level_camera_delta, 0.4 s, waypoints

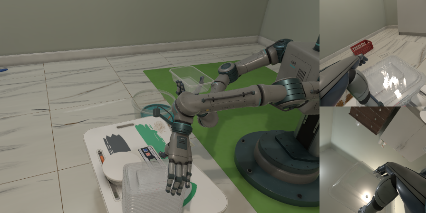R 147 446 928, -3 -100 6, -89 0 -45, 93, tips 14 -10 122, 21 101 120, 4 100 123, -12 102 121, -29 103 97. L 47 589 562, -33 94 -9, -14 4 99, 93, tips 15 35 107, 21 -127 102, 4 -128 106, -12 -129 103, -31 -122 80. Camera 1002, 3 52 85, 100 -6 0

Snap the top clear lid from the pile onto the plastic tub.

R500500500500500500487t499520502i500495502m501494500r500495501l500500500 L500506501501500499500t500500500i500500500m500500500r500501500l500500500
